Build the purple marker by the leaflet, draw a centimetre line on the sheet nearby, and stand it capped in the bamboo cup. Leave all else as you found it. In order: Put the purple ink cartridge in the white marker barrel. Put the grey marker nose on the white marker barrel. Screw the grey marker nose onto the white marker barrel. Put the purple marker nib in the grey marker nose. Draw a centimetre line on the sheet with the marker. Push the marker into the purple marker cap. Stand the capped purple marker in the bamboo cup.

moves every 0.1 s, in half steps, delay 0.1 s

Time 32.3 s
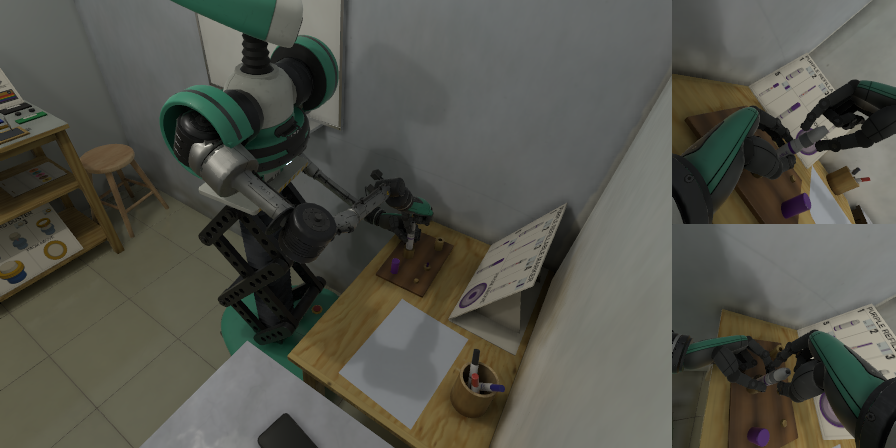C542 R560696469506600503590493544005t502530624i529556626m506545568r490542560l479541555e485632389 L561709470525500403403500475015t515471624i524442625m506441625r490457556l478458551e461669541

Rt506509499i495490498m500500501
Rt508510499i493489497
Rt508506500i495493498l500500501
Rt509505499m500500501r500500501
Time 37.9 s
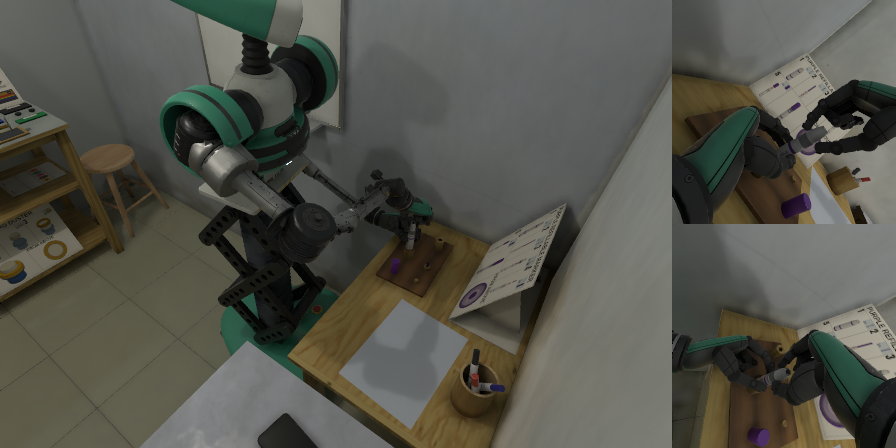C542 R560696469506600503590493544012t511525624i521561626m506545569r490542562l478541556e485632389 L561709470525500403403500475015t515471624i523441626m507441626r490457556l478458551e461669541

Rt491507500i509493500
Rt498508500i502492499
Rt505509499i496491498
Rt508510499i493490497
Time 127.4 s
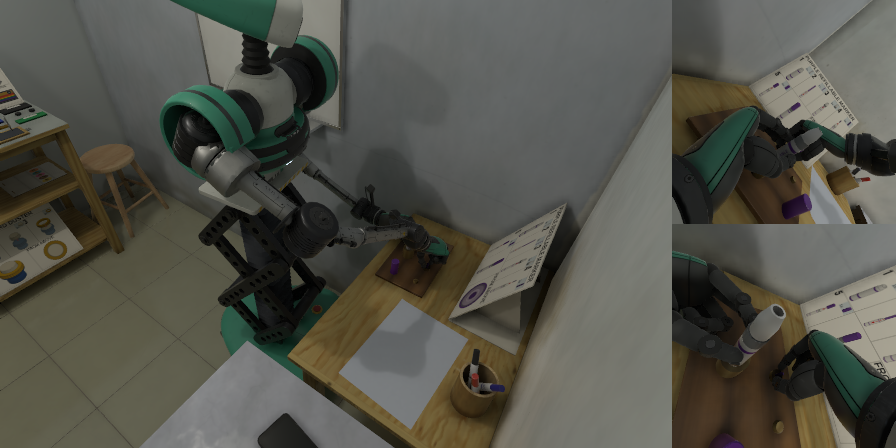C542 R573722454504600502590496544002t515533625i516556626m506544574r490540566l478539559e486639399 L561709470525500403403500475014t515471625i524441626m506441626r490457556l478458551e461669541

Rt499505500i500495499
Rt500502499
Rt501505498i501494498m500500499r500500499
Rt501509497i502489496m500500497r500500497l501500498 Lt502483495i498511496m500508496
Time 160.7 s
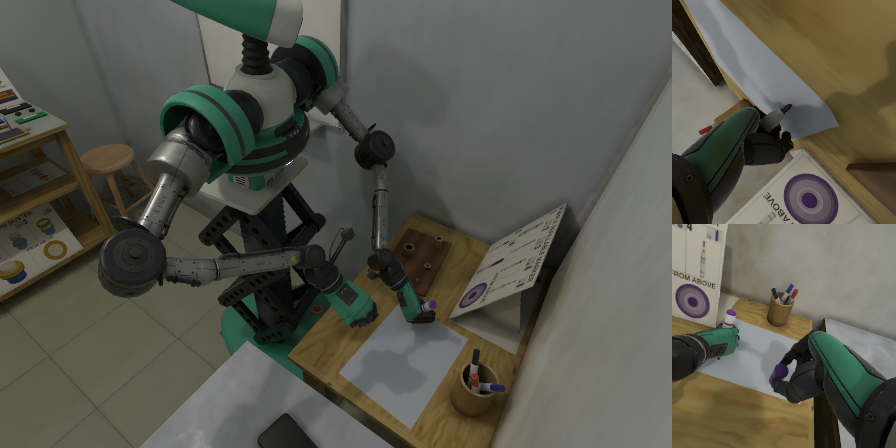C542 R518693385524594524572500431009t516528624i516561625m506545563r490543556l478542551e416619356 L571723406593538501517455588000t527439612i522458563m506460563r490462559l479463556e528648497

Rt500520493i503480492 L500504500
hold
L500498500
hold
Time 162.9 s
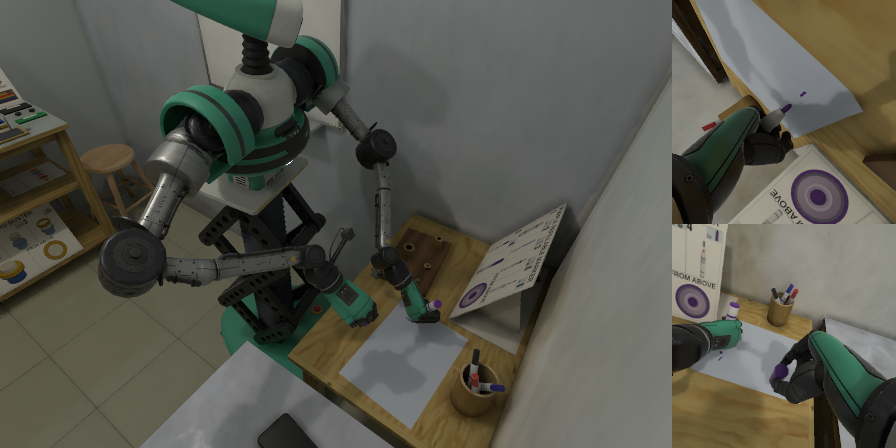C542 R518693385524594524572500431009t516528624i515561625m506545563r490543556l478542551e416619356 L573718403593538501517456588000t527439612i522458563m506460563r490462559l479463556e530646496

hold
hold
L495484496495498504500
L488472491487496510500
L477472483476492521500
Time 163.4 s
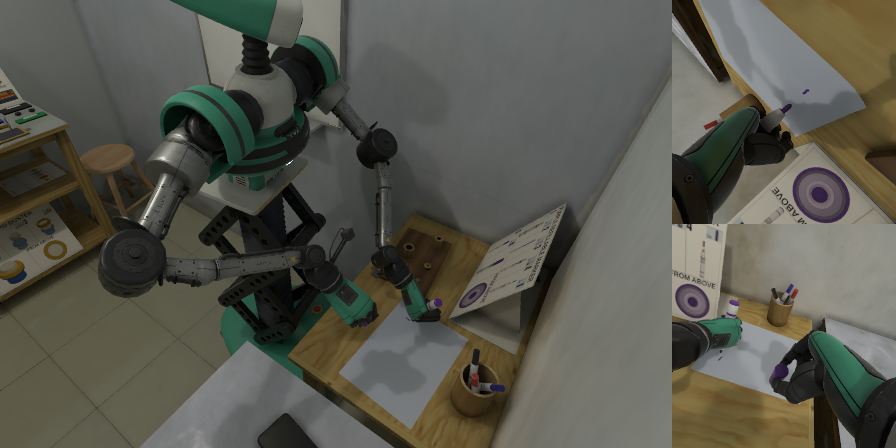C542 R518693385524594524572500431009t516528624i515561625m506545563r490543556l478542551e416619356 L572715402592539501517458589000t527439612i522458563m506460563r490462559l479463556e531645497

L467484477463488531500
Rt501520494 L470486477455484534500
L483486485453480534500e493520528
L496486495451476535500e494522535
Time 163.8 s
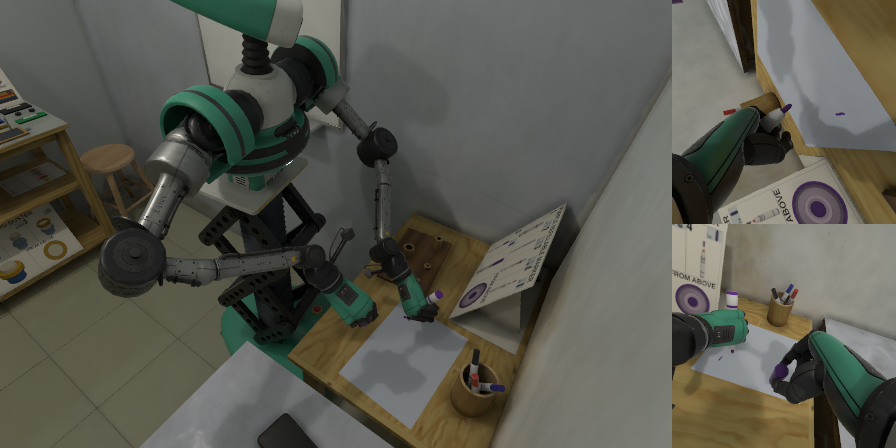C542 R518693385524594524572500431009t516528624i515560625m506545563r490543556l478542551e416619356 L566712398582558496514487598000t527439612i522458563m506460563r490462559l479463556e530649502

L506488508451476535500e490526543
L515490519453474534500e486530548
L522490526453474531500e480530550
L525496533453474531500
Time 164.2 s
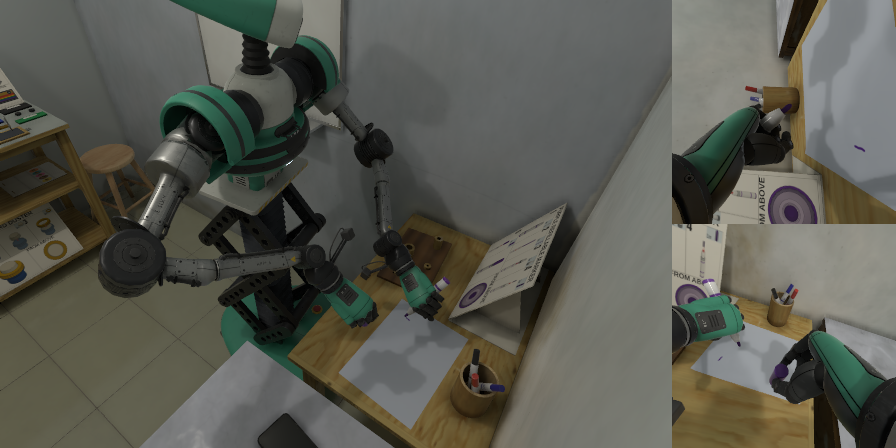C542 R518693385524594524572500431010t516528624i515560625m506545563r490543556l478542551e416619356 L567710400566574487494522597000t527439612i522458563m506460563r490462559l479463556e528654511

L529496538451474532500
L527498542451476532500
L526496543450480533500
L520496543450482533500
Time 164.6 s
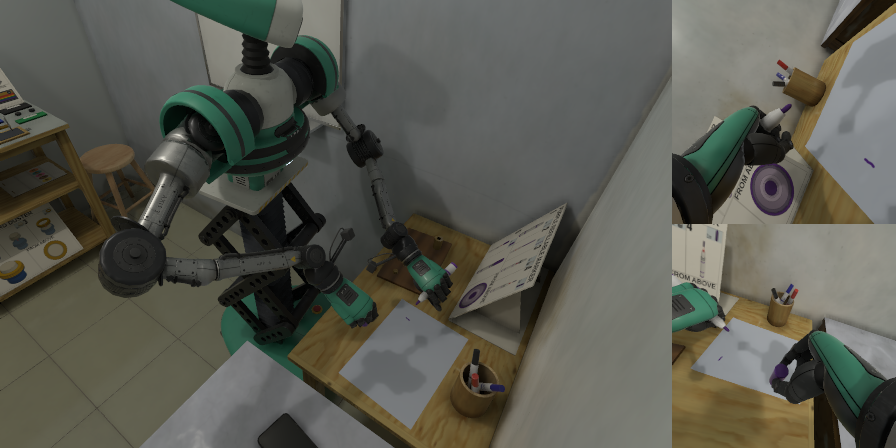C542 R518693385524594524572500431010t516528624i515560625m506545563r490543556l478542551e416619356 L572710407552580471470549582000t527439612i522458563m506460563r490462559l479463556e520661522

L513492540448486534500
L506490538449490536500
R502496503 L503490538451494538500
R513484520500494500500 L498486534451496538500
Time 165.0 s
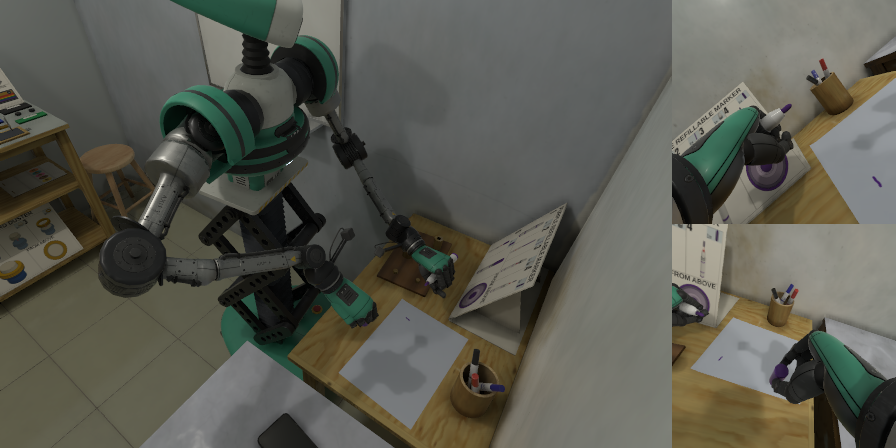C542 R518693385524594524572500431010t516528624i515560625m506545563r490543556l478542551e416619356 L575708414535576446448564557000t526439612i522458563m506460563r490462559l479463556e507668528

R526466543500486500500 L491484532452500539500
R542444568499478498500 L486482528452504542500
R557428588499470498500 L482480526453508544500
R565418602499466498500 L479478526456512544500
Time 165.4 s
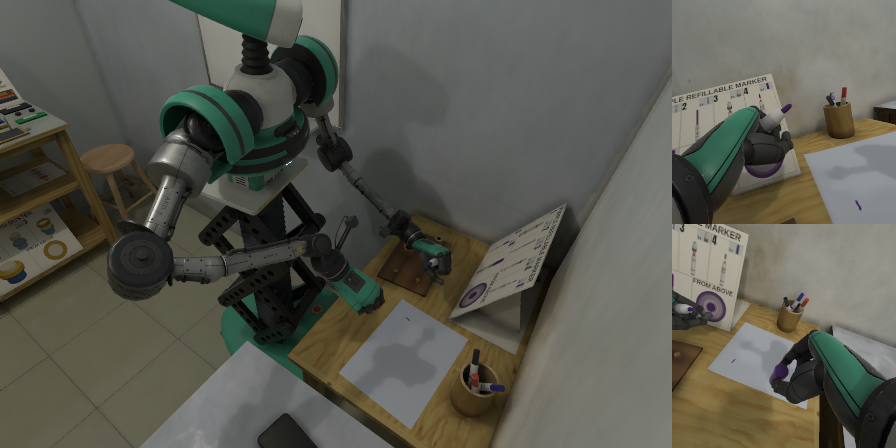C542 R524684396522594527579499439010t516528624i515560625m506545563r490543556l478542551e424622355 L572704420513560421430562536000t526439612i522458563m506460563r490462559l479463556e498671531

R566416606499466498500e594514504 L477478525458514544500e497498522
R567414608499466498500 L474478525461518545500
R567414608499464498500 L468478524462522546500
R568418609500466497500 L468478527466524548500
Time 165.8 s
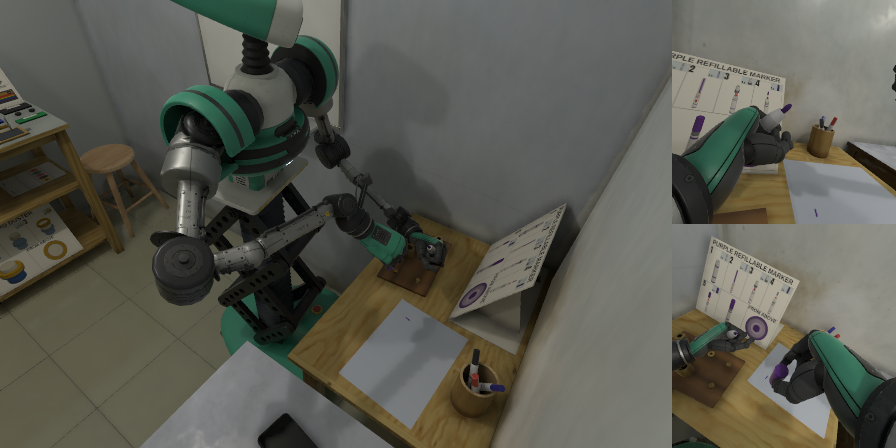C542 R538667418516594530592497461010t516528624i515560625m506545563r490543556l478542551e445624358 L565698425488535407416546528000t526439612i522458563m506460563r490462559l479463556e499670537

R571430607502468499500e617492539 L469478529469524549500
R582468598500478500500e614498551 L469480529474526548500
R588510586e603512562 L469484526477524543500
R573534563502498499500 L476488521483520533500
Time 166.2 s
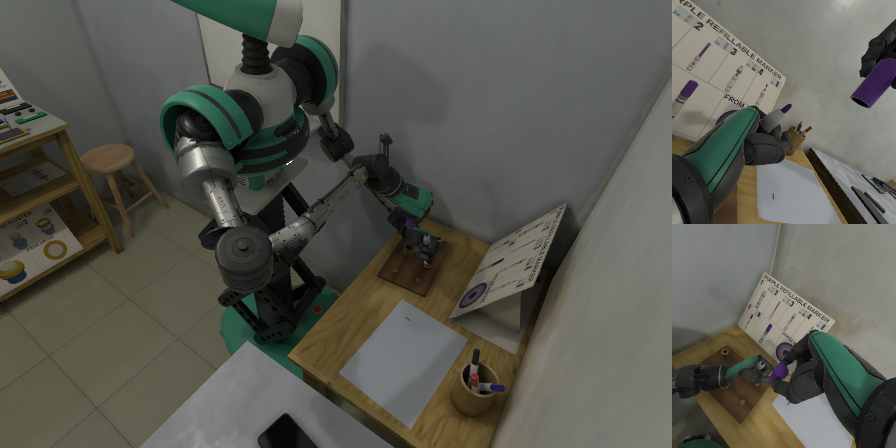C542 R554657439509594532598497480010t516528624i515560625m506545563r490543556l478542551e469625368 L558693431464506407410522536000t526439612i522458563m506460563r490462559l479463556e503667543

R548532536 L482492513488514524500
R521520514 L492494506494508512500
R504510502
hold
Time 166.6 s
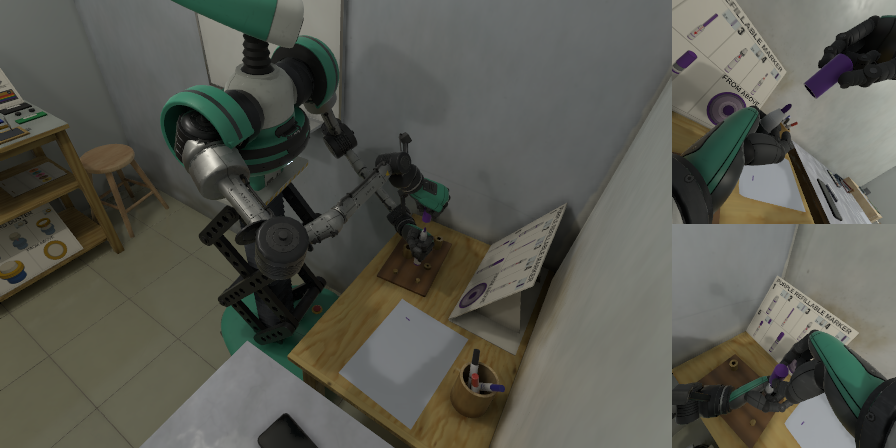C542 R562662446510594533598497480010t516528624i515560625m506545563r490543556l478542551e474627373 L555691433456493410410512543000t526439612i522458563m506460563r490462559l479463556e504666545

hold
R502524499499500498500
R503546498
R503552498
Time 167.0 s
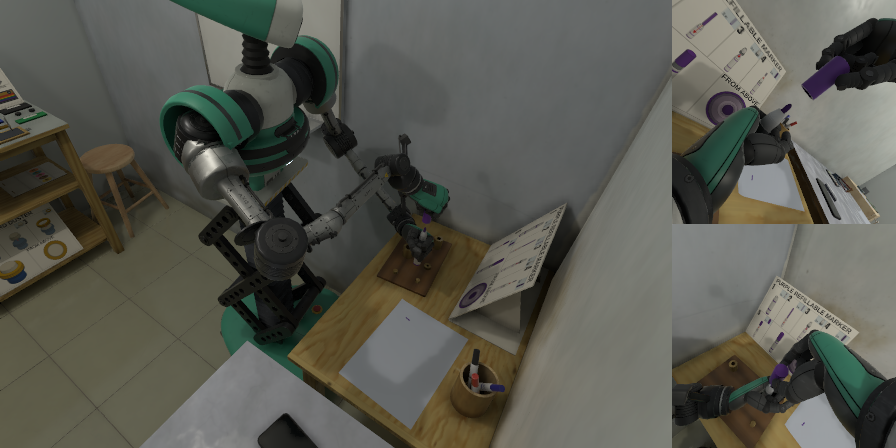C542 R562665446510594532598496480010t516528624i515560625m506545563r490543556l478542551e473629374 L555691433456493410410512543000t526439612i522458563m506460563r490462559l479463556e504666544

R500544497
R497526500 L498498501
hold
hold
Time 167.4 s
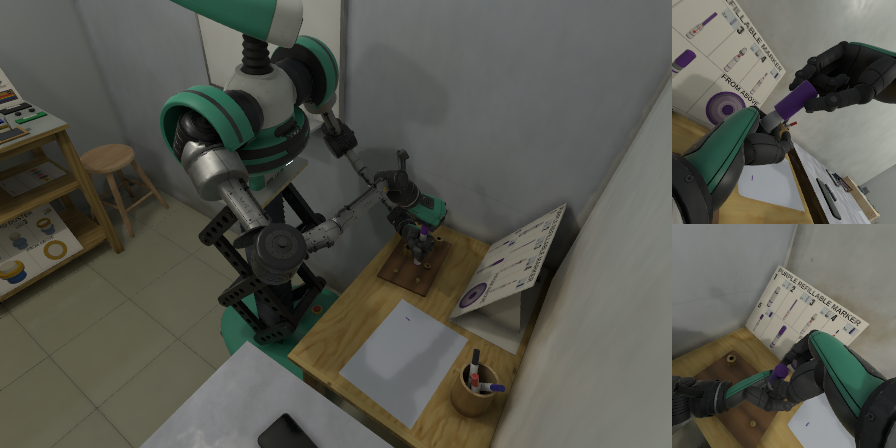C542 R563673446510594533598496480010t516528624i515560625m506545563r490543556l478542551e472632374 L554691433456494410410512543000t526439612i522458563m506460563r490462559l479463556e504666545

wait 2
R500500500
hold
R498504501
R498506501
R500508500
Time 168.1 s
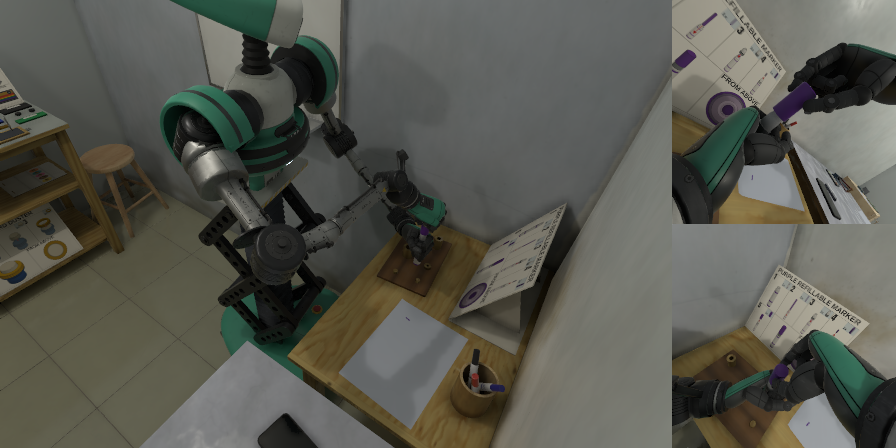C542 R562673446511594532598496480010t516528624i515560625m506545563r490543556l478542551e472633375 L554691433456494410410512543000t526439612i522458563m506460563r490462559l479463556e504666545

R500508500
R500510500
R500510500
R498510501e502498499
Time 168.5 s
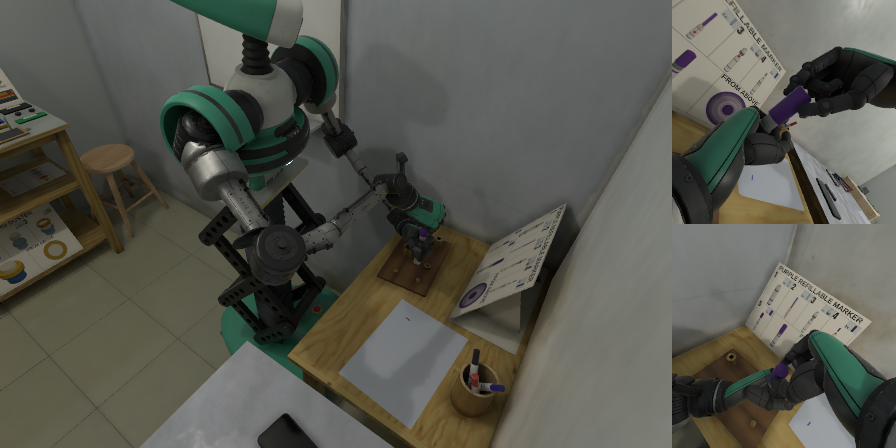C542 R563675446511594532598496480009t516528624i515560625m506545563r490543556l478542551e472633375 L555691433456494410410512543000t526439612i522458563m506460563r490462559l478463556e504666545

R498498501 L500498500
hold
R500496500
hold
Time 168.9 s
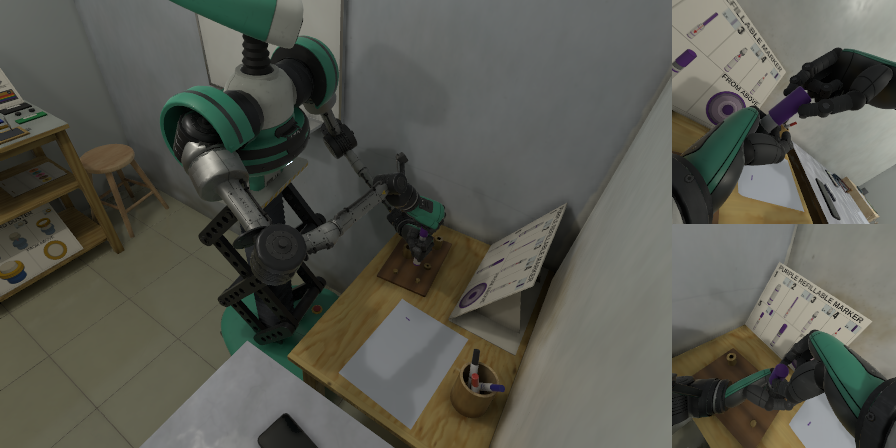C542 R563675446511594532598496480009t516528624i515560625m506545563r490543556l478542551e472632374 L555691433456493410410512543000t526439612i522458563m506460563r490462559l478462556e504667545

hold
hold
R500496500
R500492500
R500492500
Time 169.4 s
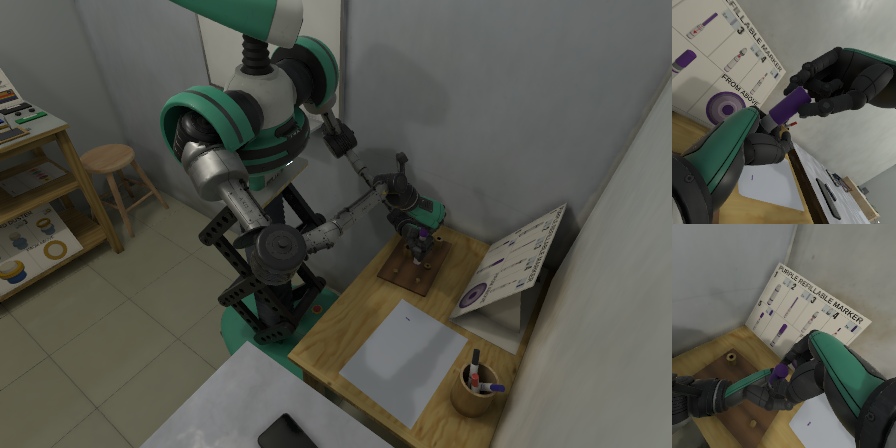C542 R563674446511594532598496480010t516528624i515560625m506545563r490543556l478542551e472632374 L555691433456493410410512543000t526439612i522458563m506460563r490462559l478462556e504666545

Rt500521494
hold
hold
hold
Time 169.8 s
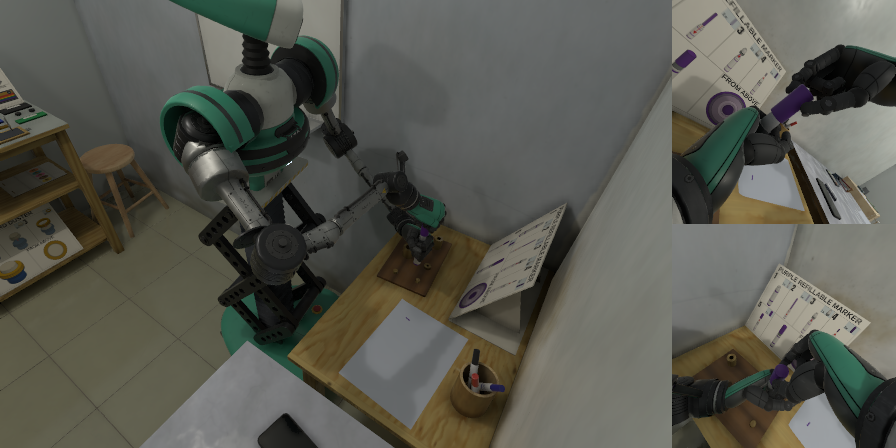C542 R563674446511594532598496480009t514528624i515560625m506545563r490543556l478542551e472632374 L555691433456493410410512543000t526439612i522458563m506460563r490462559l478462556e504666545

R498500501
R497502502
R498504501
R500506500t503521494
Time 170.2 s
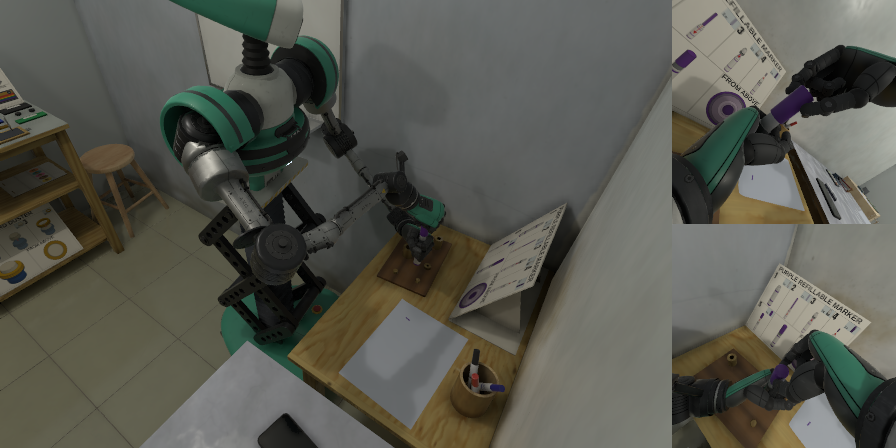C542 R562674446511594532598496480009t514528624i515560625m506545563r490543556l478542551e472632374 L555691433456494410410512543000t526439612i522458563m506460563r490462559l478462556e504666545

R500508500
R500510500
R500510500
R498496501 L500498500
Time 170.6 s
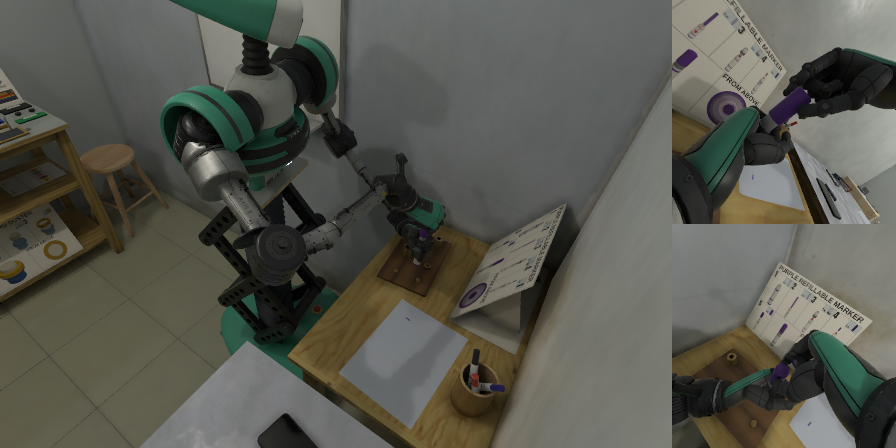C542 R563675446511594533598496480009t515528624i515561625m506545563r490543556l478542551e472633375 L555691434456493410410512543000t526439612i522458563m506460563r490462559l478462556e504667545

hold
hold
hold
hold
R500500500
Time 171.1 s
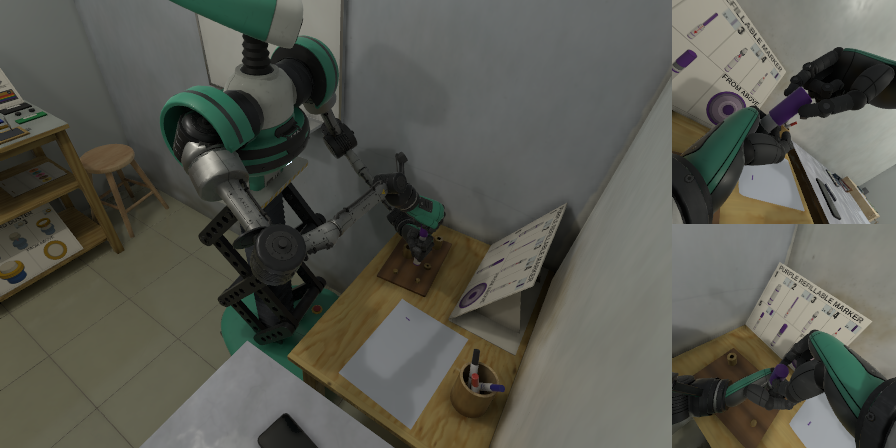C542 R562675446510594532598496480009t515528625i515560625m506545563r490543556l478542551e472633375 L555691434456493410410512543000t526439612i522458563m506460563r490462559l478462556e504667545

R500498500
R500494500
R500492500
R500494500
hold
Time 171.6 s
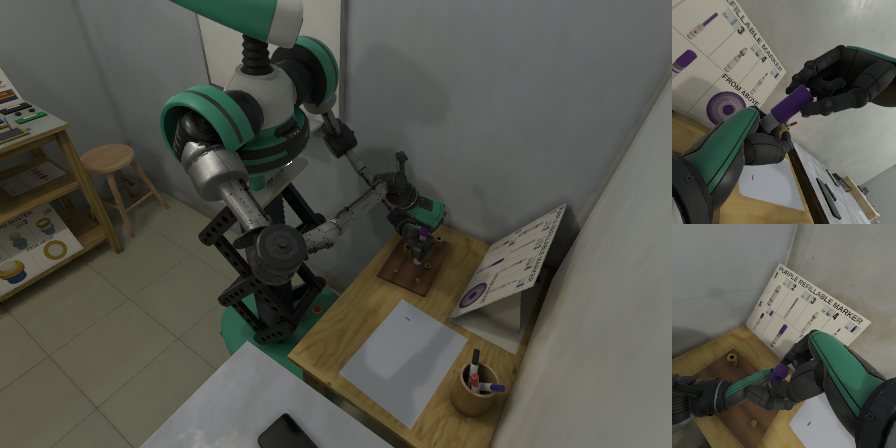C542 R562674446511594532598496480009t515528625i515560625m506545563r490543556l478542551e472632374 L555691434456493410410512543000t526439612i522458563m506460563r490462559l478462556e504666545

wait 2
R498500501
hold
R500504503
R501506502
R500508500
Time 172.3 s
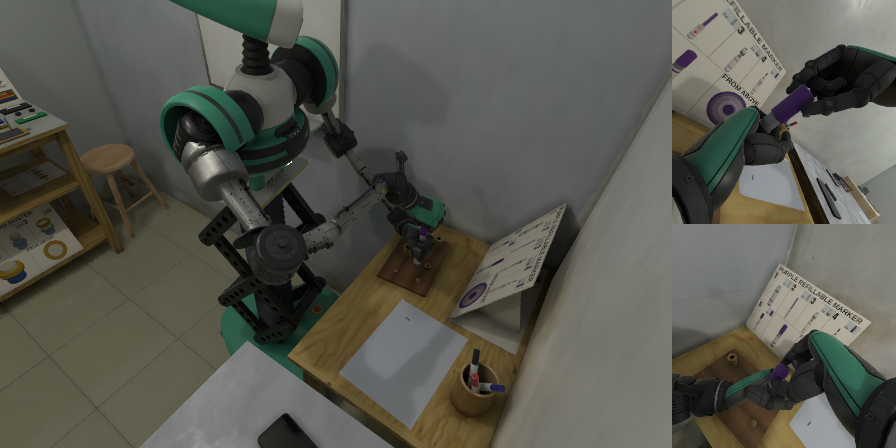C542 R562674447510594532598496480009t515528625i515560625m506545563r490543556l478542551e472633375 L555691434456494410410512543000t526439612i522458563m506460563r490462559l478462556e504666545

R500508500
R500508500
R498508501
R498510501
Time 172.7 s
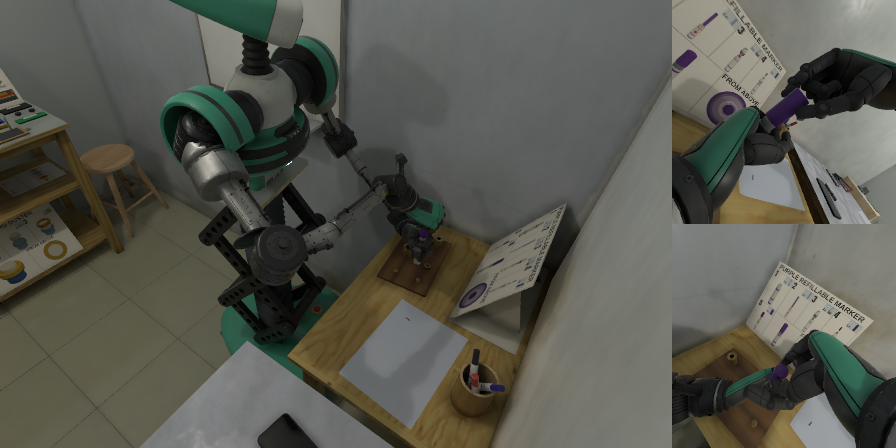C542 R562676447511594532598496480009t515528625i515560625m506545563r490543556l478542551e472634375 L555691434456494410410512543000t526439612i522458563m506460563r490462559l478462556e504666545

R500510500
hold
Rt503521493i503481493
hold
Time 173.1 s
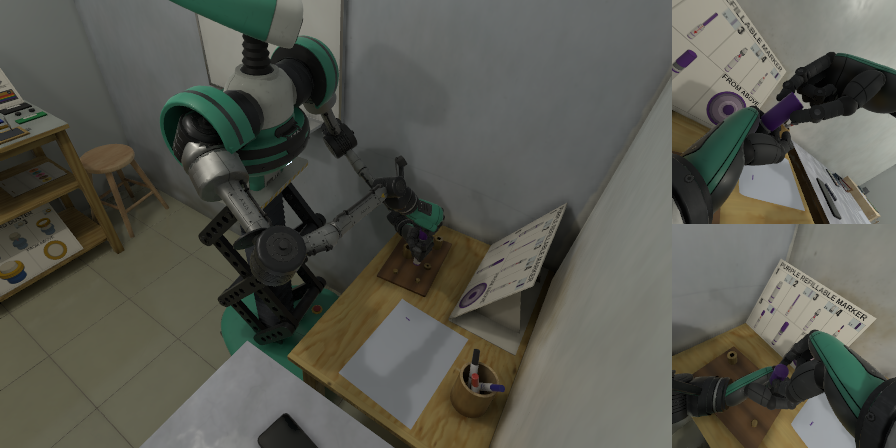C542 R562678447510594532598496480009t515528625i515560625m506545563r490543556l478542551e472634375 L555691434456494410410512543000t526439612i522458563m506460563r490462559l478462556e504666545

hold
R500504500t503529489i505473488
R500508500t503531488i506471487
R500512503i506471486
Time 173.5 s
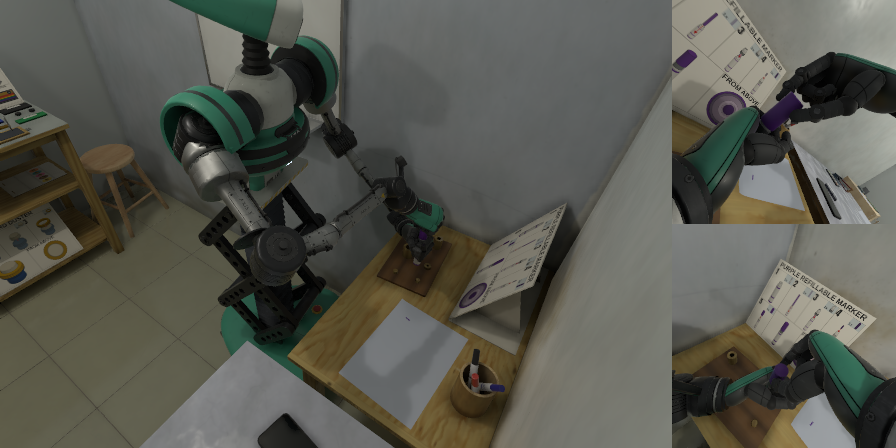C542 R562678447511594532598496480009t516529624i516561625m506545563r490543556l478542551e472635375 L555691434456494410410512543000t526439612i522458563m506460563r490462559l478462556e504666545

R500514503t503531487
R501518502
R500520500
R498522501
